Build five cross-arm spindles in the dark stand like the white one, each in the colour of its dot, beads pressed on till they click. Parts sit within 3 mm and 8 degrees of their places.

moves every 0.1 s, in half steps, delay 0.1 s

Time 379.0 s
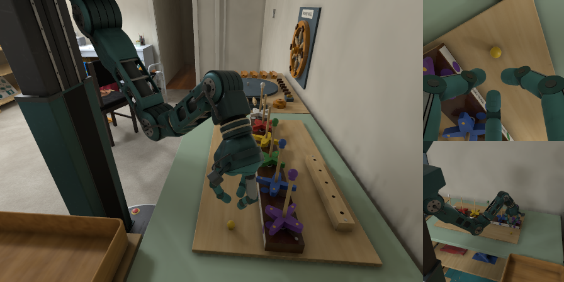C530 R512596343499600501454499589022t500481652i516510652m483510652e463572395

R491554494
R498530498
hold
hold
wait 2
R500516500
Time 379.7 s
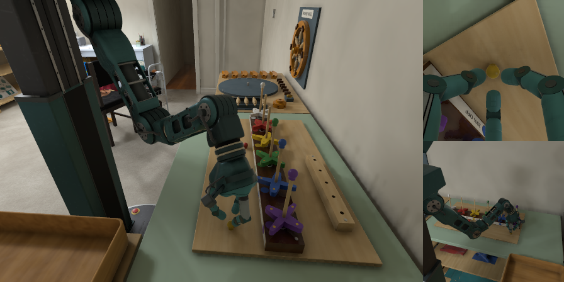C530 R510605341499600500455499589022t500481652i516510652m483510652e459575397

R502530500500500498500
R500532500
R500524500
R500516500
R500512500
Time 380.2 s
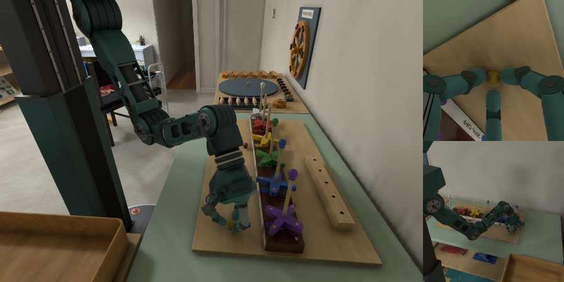C530 R511611341500600500455500589022t500481652i516510652m483510652e457577398

R500506500
hold
hold
Rt500504500i496498500m504498500
hold
Rt500504500m504498500
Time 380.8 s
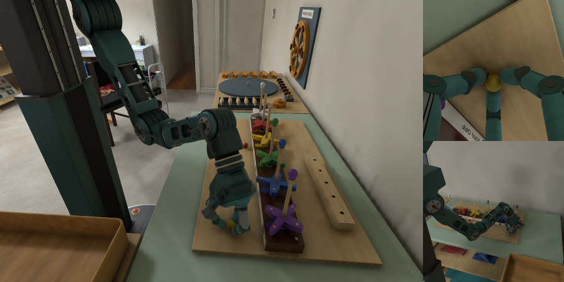C530 R511613341500600500455500589021t500481652i516509652m484509652e457577399

Rt500500499i499500500m501499500
Rt500503498i495497497m505497497
Rt500506497i492495495m509495495
R500498500
R500494500i493496497m507496496
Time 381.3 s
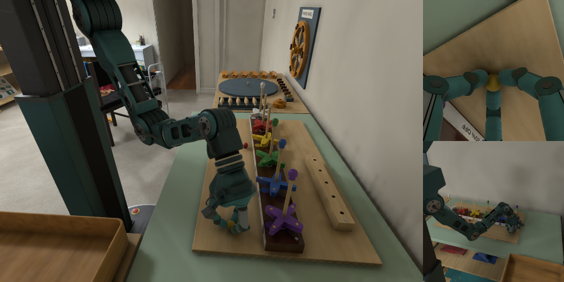C530 R511612341500600500455500589014t500484652i513508652m487508652e457577399

R500484500i494496497
R500476500
R500472500
R500470500
R500476500
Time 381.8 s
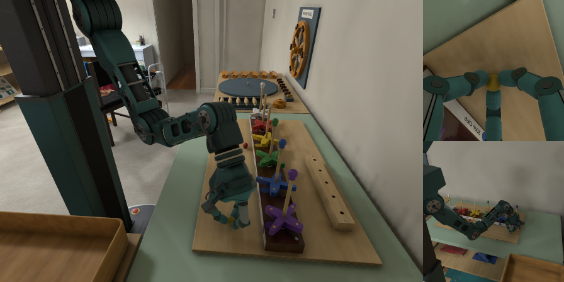C530 R511608341500600500455500589014t500484652i513508652m487508652e458576398

R500488500
hold
hold
R500484518500498500500
R500466541500496500500
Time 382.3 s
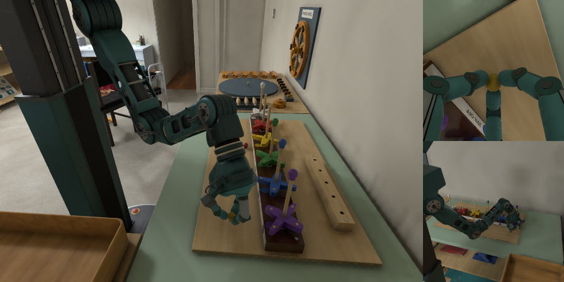C530 R511605341500600500455500589014t500484652i513508652m487508652e458576397

R500458569500492500500
R500456588500488500500
R502454600500484500500
R507454603502482500500
R515456601502482500500
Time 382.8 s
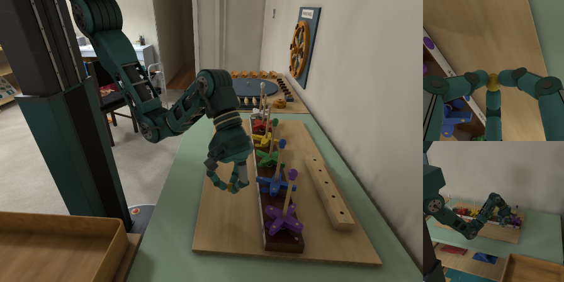C530 R511595359501600499447501585014t500484652i513508652m487508652e459578404

R523456599502480500500
R531456598502478500500
R538454594502478500500
R545456591502478498500
R551458589502478498500
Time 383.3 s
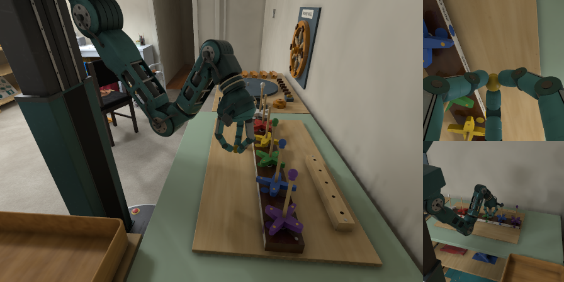C530 R517583385502600500433501574014t500484652i513508652m487508652e466577413

R555460587501478496500
R560460584502478498500i494495497m506496497
R564460581502478500500i494495497m506496497
R567460578502480500500i494495497m506496497
R568464574500482502500i494495497m506495497
